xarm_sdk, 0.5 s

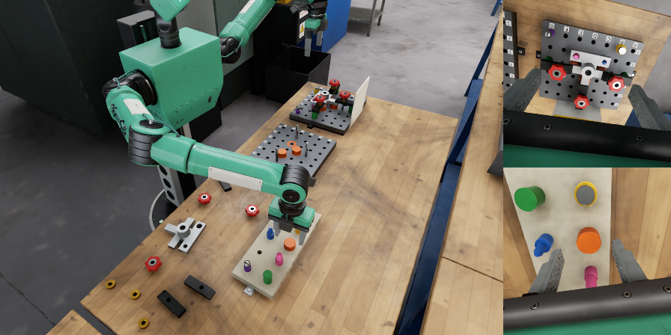R 778 -231 73, -1 0 -100, 97 26 -1, 61. L 387 453 285, 0 -1 -100, -18 98 0, 110. Base. Camera 1070 -683 824, -50 54 -67, 75 66 -4
right.set_servo_cartesian([777.7, -231.5, 73.4, -179.6, -0.2, 104.9])
right.set_gripper_position(469)
left.set_servo_cartesian([387.1, 453.1, 285.5, -179.7, -0.2, -169.7])
left.set_gripper_position(850)
base.move(0.0, 0.0, 0.0)

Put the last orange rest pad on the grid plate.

right.set_servo_cartesian([778.7, -231.7, 60.4, -179.8, 0.0, 104.9])
left.set_servo_cartesian([386.3, 453.3, 285.6, -179.7, -0.2, -169.7])
base.move(0.1, -0.2, 0.0)
